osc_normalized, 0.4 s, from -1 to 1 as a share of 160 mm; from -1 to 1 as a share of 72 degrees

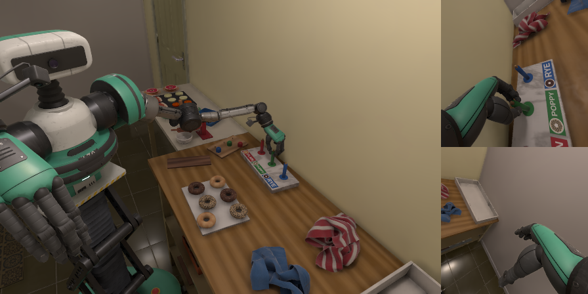R 447 -262 537, 0 0 -100, 100 0 0, 96, tips 15 -12 123, 21 106 124, 4 106 125, -13 107 122, -28 104 102. L 428 689 93, 0 2 -100, -99 14 0, 7, tips 16 -35 124, 24 -57 125, 6 -57 125, -10 -43 56, -22 -42 51. Base. Camera 785 -367 841, -44 71 -55, 85 53 0

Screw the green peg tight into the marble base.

[0.000, 0.000, 0.000, 0.000, 0.000, 0.000, -1.00, 0.000, 0.000, 0.000, 0.000, 0.000, 0.000, 0.000, 0.000, 0.000, 0.000, 0.000, 0.000, 0.000, 0.000, 0.000, 0.003, -0.003, 0.004, 0.001, -0.003, 0.106, 0.79, -0.010, 0.113, 0.036, 0.012, -0.056, 0.018, 0.002, -0.058, 0.024, 0.000, 0.007, 0.002, 0.000, 0.000, 0.000, 0.000, 0.000, 0.000]
